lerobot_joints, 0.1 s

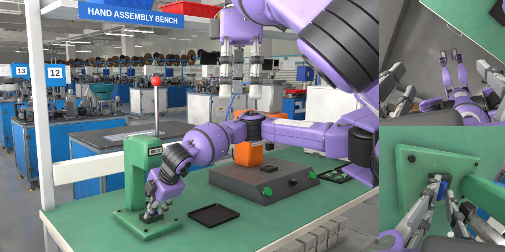R joints 112 65 -80 93 57 -89 13, 739 -258 868, 38 -43 -82, 57 -59 57, 19. L joints 159 61 -74 88 -52 115 -108, 485 54 1265, 0 0 -100, 0 -100 0, 128. Torso joints 322. Camera 513 720 1318, 11 -98 -17, -99 -11 0
{"right_j1.pos": 111.8, "right_j2.pos": 65.4, "right_j3.pos": -79.9, "right_j4.pos": 92.9, "right_j5.pos": 57.4, "right_j6.pos": -88.7, "right_j7.pos": 12.5, "right_grip.pos": 15, "left_j1.pos": 159.4, "left_j2.pos": 61.2, "left_j3.pos": -74.3, "left_j4.pos": 88.2, "left_j5.pos": -52.4, "left_j6.pos": 115.3, "left_j7.pos": -107.7, "left_grip.pos": 100, "t1.pos": 322.0}

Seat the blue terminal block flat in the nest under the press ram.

{"right_j1.pos": 112.5, "right_j2.pos": 66.0, "right_j3.pos": -79.3, "right_j4.pos": 94.6, "right_j5.pos": 58.1, "right_j6.pos": -90.3, "right_j7.pos": 13.1, "right_grip.pos": 16, "left_j1.pos": 159.5, "left_j2.pos": 61.2, "left_j3.pos": -74.3, "left_j4.pos": 88.3, "left_j5.pos": -52.3, "left_j6.pos": 115.3, "left_j7.pos": -107.6, "left_grip.pos": 100, "t1.pos": 322.0}
